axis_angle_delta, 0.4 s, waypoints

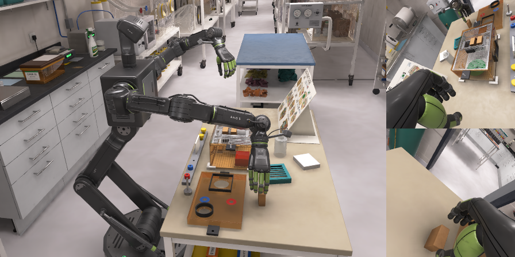R 629 -368 905, -1 0 -100, 7 -100 0, 61, tips 15 9 124, 21 85 125, 4 85 125, -13 86 121, -27 88 110. L 413 308 1113, 0 0 -100, -64 77 0, 31, tips 15 -24 125, 21 -70 126, 4 -70 125, -12 -70 122, -28 -73 109. Base. Camera 608 -1460 1665, -19 88 -44, 98 18 -5

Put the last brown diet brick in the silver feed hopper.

right position: 0.1 0.2 -2.9; rotation: -0.24 -0.58 -0.78 0.7; gripper: 6.1; thumb: 0.0 0.0 0.0; index: 0.0 0.0 0.0; middle: 0.0 0.0 0.0; ring: 0.0 0.0 0.0; little: 0.0 0.0 0.0
left position: 0.0 0.0 0.0; rotation: 0.90 0.44 -0.03 0.1; gripper: 3.1; thumb: 0.0 0.0 0.0; index: 0.0 0.1 0.0; middle: 0.0 -0.1 0.0; little: 0.0 0.0 0.0
base: 0.0 0.0 0.0
